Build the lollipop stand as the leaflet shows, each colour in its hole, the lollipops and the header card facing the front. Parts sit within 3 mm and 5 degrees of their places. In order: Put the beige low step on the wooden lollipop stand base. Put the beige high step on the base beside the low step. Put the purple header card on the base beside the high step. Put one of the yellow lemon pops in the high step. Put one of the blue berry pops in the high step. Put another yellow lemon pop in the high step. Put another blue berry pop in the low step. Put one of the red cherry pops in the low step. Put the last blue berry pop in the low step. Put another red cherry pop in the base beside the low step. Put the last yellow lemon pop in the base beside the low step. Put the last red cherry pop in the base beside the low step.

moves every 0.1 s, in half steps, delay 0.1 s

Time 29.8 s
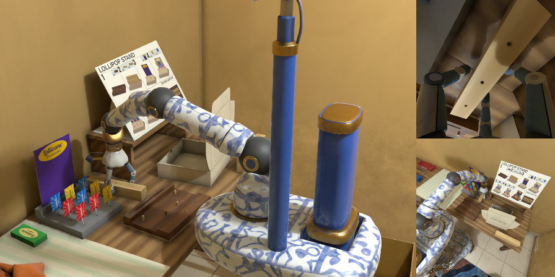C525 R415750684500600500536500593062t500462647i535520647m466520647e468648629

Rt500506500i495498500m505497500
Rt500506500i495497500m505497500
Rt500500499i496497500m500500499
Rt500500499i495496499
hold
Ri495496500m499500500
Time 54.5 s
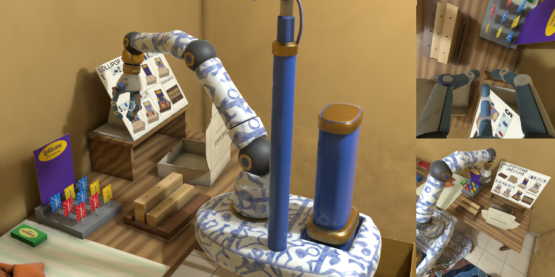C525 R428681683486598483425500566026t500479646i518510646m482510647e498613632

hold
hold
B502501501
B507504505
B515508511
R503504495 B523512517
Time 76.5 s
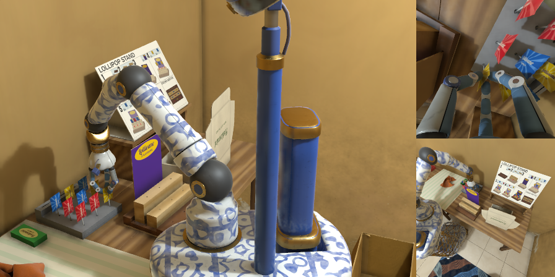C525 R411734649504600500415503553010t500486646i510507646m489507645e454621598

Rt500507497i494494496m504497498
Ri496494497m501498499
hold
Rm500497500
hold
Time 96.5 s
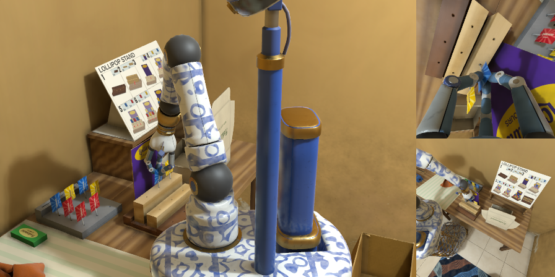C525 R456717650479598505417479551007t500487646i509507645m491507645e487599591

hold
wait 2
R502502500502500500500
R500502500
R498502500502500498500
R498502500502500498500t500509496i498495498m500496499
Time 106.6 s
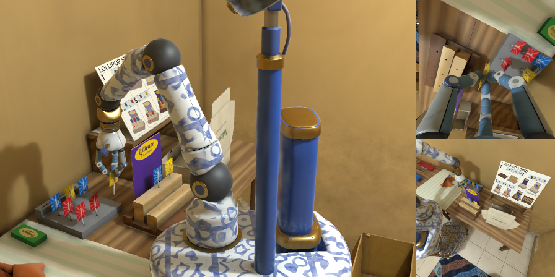C525 R427705624497600501417497555008t500486647i509506645m490506645e481595574

R588512481499502504500
R578512510499502504500i500494499
R561510539
R548506555498502500500
R534502556
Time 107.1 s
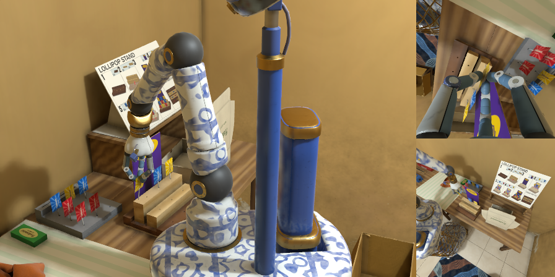C525 R446708625493600500418494556008t500486647i509506645m490506645e489593573

R521500547500500502500
R512504531
R507508518
R503508507
R504508503t500511494m503492497
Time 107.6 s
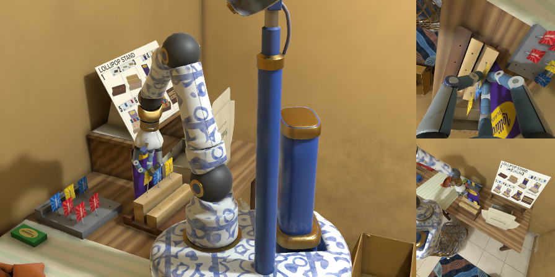C525 R450708633492600500418494557008t500486647i509506645m490506645e487594577

hold
hold
hold
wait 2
R502502502
hold
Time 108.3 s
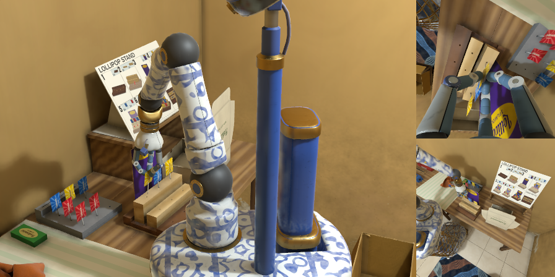C525 R450709634492600500418494557008t500486646i509506645m489506645e487594577

R504504503
hold
hold
hold
R502504502498502500500
R500508502496502499500
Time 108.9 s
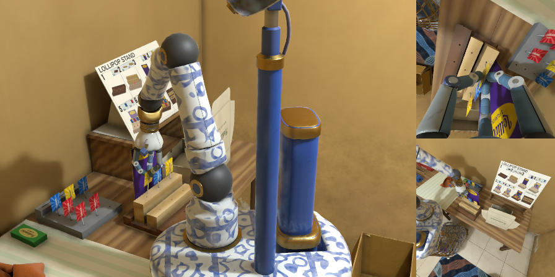C525 R450709634492600500418494557008t500486646i509506645m489506645e486594578

R499510504496502499500
R499510504496502499500
R501512504
R503512505
R503510505501500504500
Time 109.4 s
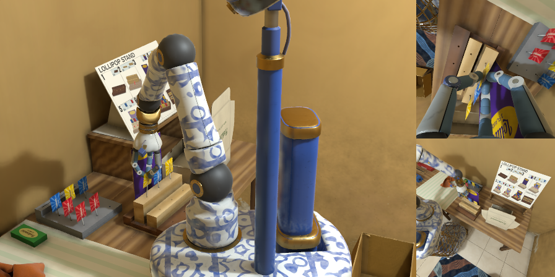C525 R449712635493600497419496558008t500486646i509506645m489506645e484596581

R501510504501500506500
R501510504502500511500
R501512504503500513500
R501510504503500513500
R501510504503500513500
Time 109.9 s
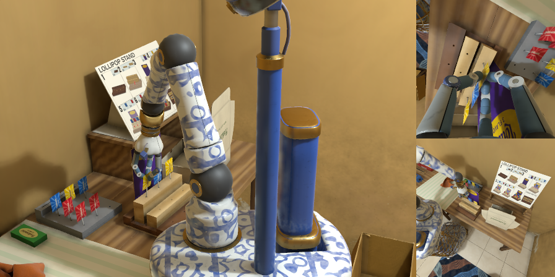C525 R448714635485599499419489558008t500486646i509506645m489506645e486596582

R500512502503500513500
R501510504504500511500
R502510502500500508500
R504510503
R504510503
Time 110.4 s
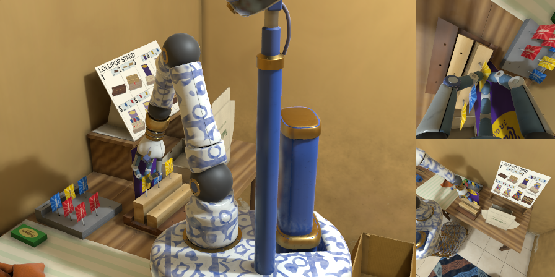C525 R447716636477597501421480558009t500487646i509506646m489507646e487596584

R504508501502500502500
R504506501
hold
R502502500
hold
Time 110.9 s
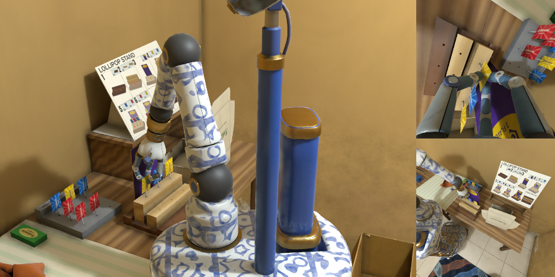C525 R447717636476597501421479558009t500487646i509507646m489507646e488596584

hold
hold
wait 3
R502502500502498498500
R500502498505496497500
R498502498505496497500
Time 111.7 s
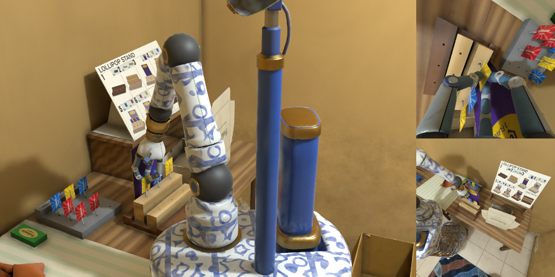C525 R447717636477597503420480556009t500487646i509507646m489507646e487596583

R500502498504498499500
R502504498502498498500t500508497i499496499m504494497
Rt500503499i500498499m501498499
Rt500499500i501500500m499500500
Rt500499500i501500500m498500500
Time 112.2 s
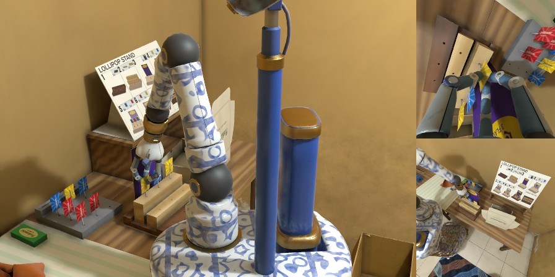C525 R446717636478598504419480555011t500485646i510508646m488508646e487596582

Rt500498500i502500500m498500500
Rt500498500i503501500m497501500
R504502501t500495500i507503500m495502500
Rt500494500i507503500
Rt500496500i505502501
Ri503501501m498501501
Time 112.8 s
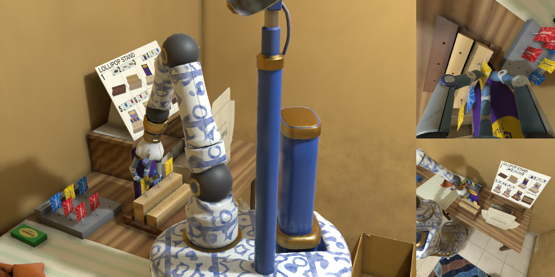C525 R446717635478598504419480555022t500480646i516510646m484510646e487596582

hold
hold
Rt500504500i496497500m504498500
hold
Rt500504500m505497500
Rt500504500i496497500m505497500
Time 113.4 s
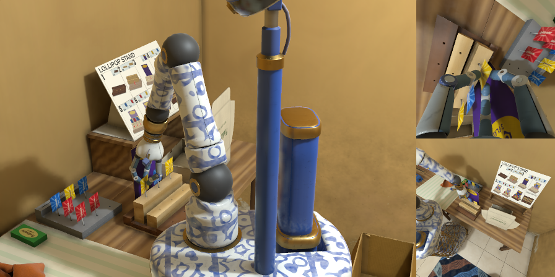C525 R446717636478598504419480555017t500483646i514508647m486508647e487596582

Rt500504500i496497500m504497500
Rt500504500i496497500m505497500
Rt500501500i499499499m501499499
Rt500503498i496497497m505497497
Rt500506497i492495495m508495495
Rt500509495i490494494m511493493
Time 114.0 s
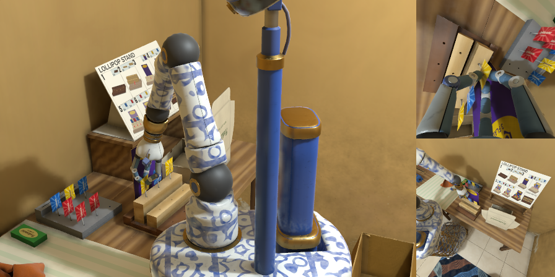C525 R446717636478598504419480555010t500485646i511506646m490506646e487596582

Rm509493495
Rt500509496i495494497
hold
Rm506493495
hold
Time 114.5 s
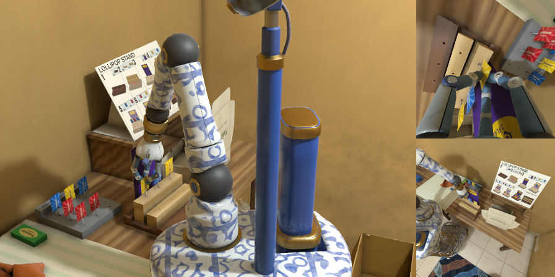C525 R446717636478598504419480555006t500485646i507506645m492506646e487596582

hold
R504502503i497494497m506493496
R505502503495502503500
R507502506493504505500
R509502508493504507500i498493498m505492496
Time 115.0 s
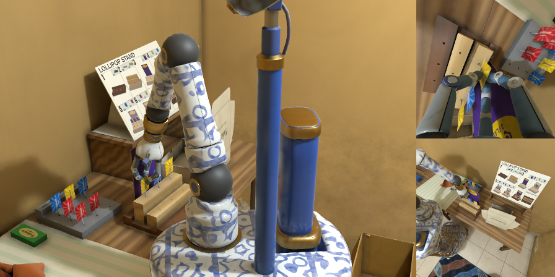C525 R447717636477597502419480556006t500485646i507505645m492505646e487596584

R509502508491504506500
R509504506491504504500
R507506506493502505500
R507506506493502505500
R505506503
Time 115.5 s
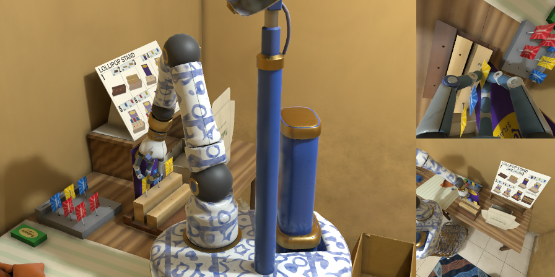C525 R448717637473596496422480560006t500485646i508505645m492505646e488597588

R504508501
R502510500500500502500t500510495i499494498m504492496
R502502500500500500500
R504500499
hold
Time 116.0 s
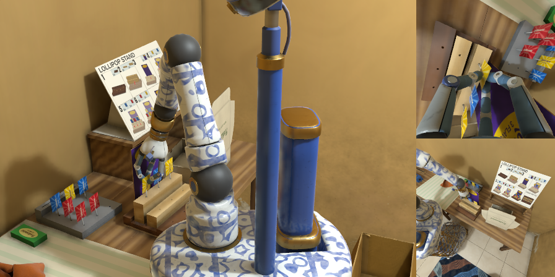C525 R448717637472596495422481560006t500485646i508505645m492505645e488597588

hold
hold
hold
R504504501i499493498m503492497
R504506501500500502500
R504508501
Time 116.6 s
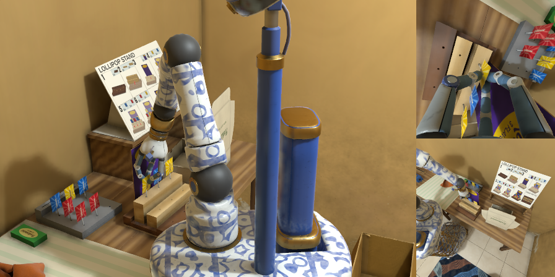C525 R448717637472596495423481560006t500485646i508505645m492505645e488597588

R502502498
R502502500
hold
hold
hold
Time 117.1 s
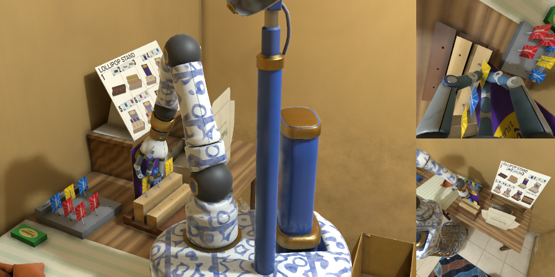C525 R448717637472596495423480560006t500485646i508505645m492505645e488597588

hold
R502502500502500498500
R498502498505500497500
R496502497507500497500
R498502498t500508496i499496498m503495497
R500502500502500498500t500503499i500498499m501498499
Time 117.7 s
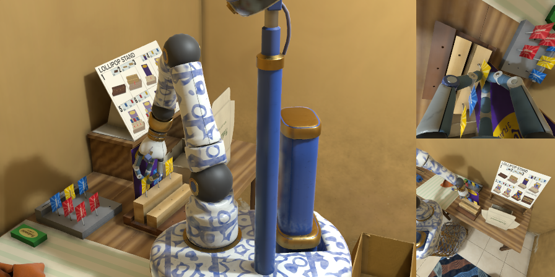C525 R447717637474596498422480560006t500485646i508505645m492505646e487597586

Rt500499500i501500500m499500500
Rt500499500i501500500m499500500
Rt500498500i502501500m498501500
Rt500498500i503501500m497501500
Rt500495499i508504500m492504500
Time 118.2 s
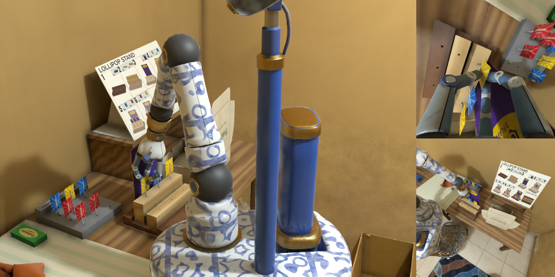C525 R447717637474597499422480559011t500482647i510506645m490506646e487597586

Rt500495500i508504501
Rt500497500m494503501
Rt500500501
Rm498501501
Rt500501500
hold
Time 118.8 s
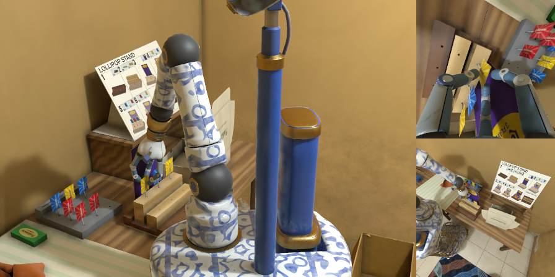C525 R447717637474597499422480559025t500479647i517510646m482510647e487597586

hold
R504490501
R504474499
R505456495
R500442488
R491434465501498496500
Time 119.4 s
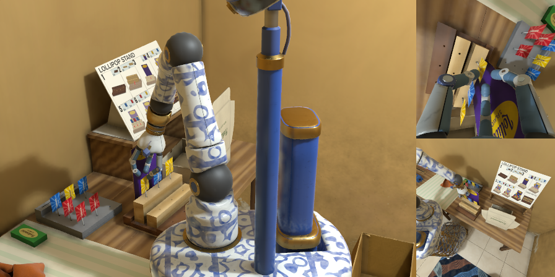C525 R447708635474597499422480560025t500479647i517510646m482510647e490594579

R479436443501498494500
R467450434499498494500
R453468441499498494500
R437490467499496494500
R424506491499496494500
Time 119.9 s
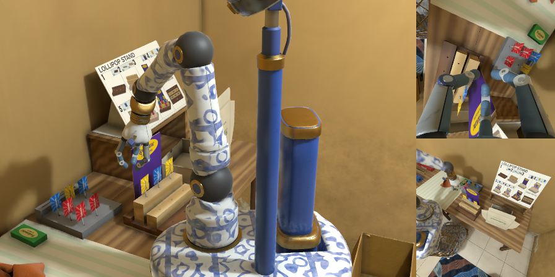C525 R435696622480598500420484558025t500479647i517510646m482510647e494591567

R418522524500496492500
R415532548500496492500
R418540563500496492500
R424544572502496490500
R431544578502496490500
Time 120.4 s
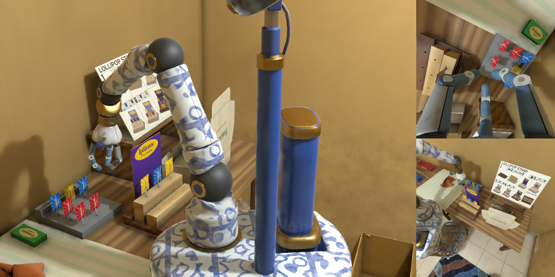C525 R413704634490599498417492555025t500479647i517510646m482510647e472600583

R435544581504496493500
R438546583504498493500
R440548584504498493500
R448546577501496494500
R455542568501496496500
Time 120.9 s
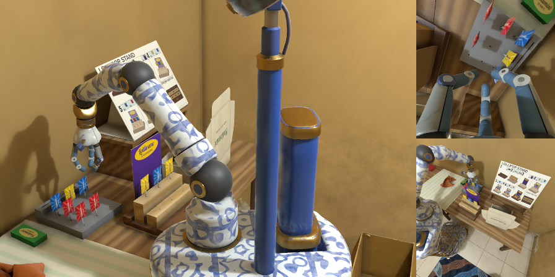C525 R396715655499600499415499552025t500479647i517510646m482510647e453622599

R467536550502498498500
R477530534
R488524518502500500500
R497520505
R502514498
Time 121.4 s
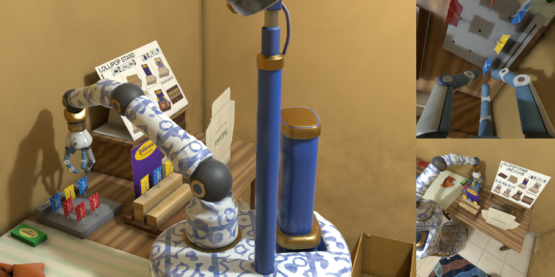C525 R389722663500600500414501552025t500479647i517510646m482510647e447637606

R505508497
hold
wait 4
R505502497
hold
hold
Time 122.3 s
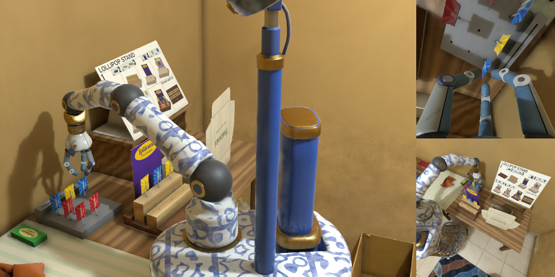C525 R389723663500600500414500552025t500479647i517510646m482510647e447637606

hold
R502508498500500498500
R500520498501500494500
R498536498501500494500
R500546498501500496500
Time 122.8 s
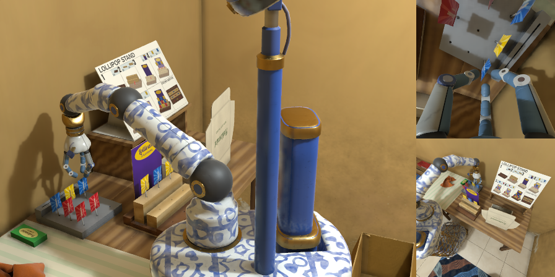C525 R388727663503600500414502552025t500479647i517510646m482510647e445641606

R504542499
R505528497500500498500
R507514497
hold
hold
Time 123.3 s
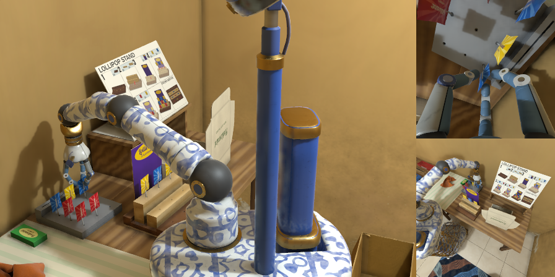C525 R388734663505600501415504552025t500479647i517510646m482510647e443645607

Rt500503500i498499500m502498500
Rt500505500i497498500m504497500
Ri496498500m505497500
Rt500505500i496498500m505498500
Rt500505500i496498500m505497500
Rt500505500i496498500m505497500
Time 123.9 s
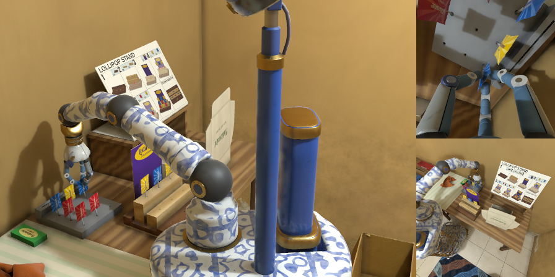C525 R388734663505600501415504552014t500485647i514508646m487508647e443645607

Rt500501500i499499500m502499499
Rt500504497i496497497m505497496
Rt500507496i492494495m509494494
Rt500509495i491494494m510493493
Ri493495496m509493495
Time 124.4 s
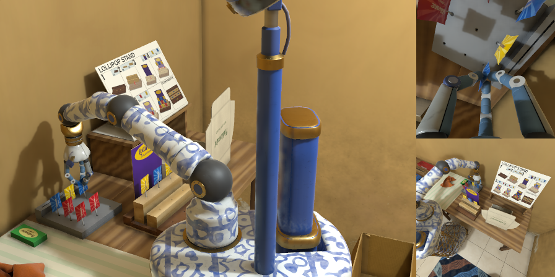C525 R388734663505600501415504552008t500486646i509506645m490507646e443645607

Rt500509496i496495497m506493496
Rm504493497
Ri497494498m503492497
hold
R505498497
R505488497
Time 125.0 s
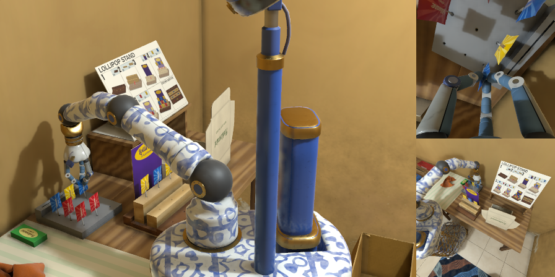C525 R388734663505600501415504552006t500486646i508506645m493506645e443645607

R507474497
R511456496500500502500i498494497m503492497
R518440493
R538432483
R557430471500500502500i495496497m507495496
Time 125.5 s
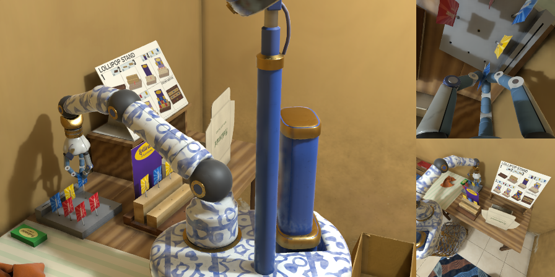C525 R389723662504600501415503552006t500486647i508506644m493506645e447635604

R570432455
R574434446500502502500
R576438440
R574442438498500502500
R572444435
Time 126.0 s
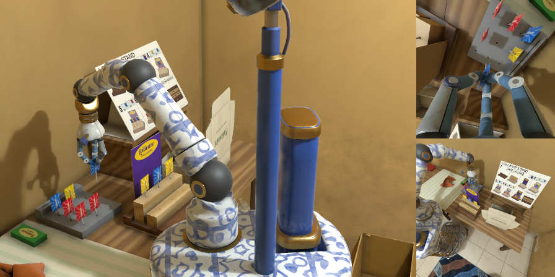C525 R407705649502600501415501552005t500486647i508506644m494506645e463609590

R573444433498500502500
R577444434
R582448439498500502500
R587458453i495494496m505493496
R594468468498502502500
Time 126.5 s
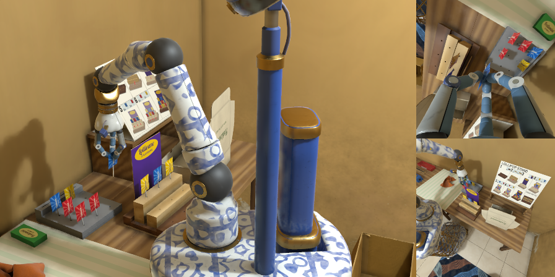C525 R426691632499600501415498552005t500486647i508506644m494506645e483594574

R601486494
R605502517498500500500
R600520539498500500500
R593534554500500502500
R587544563
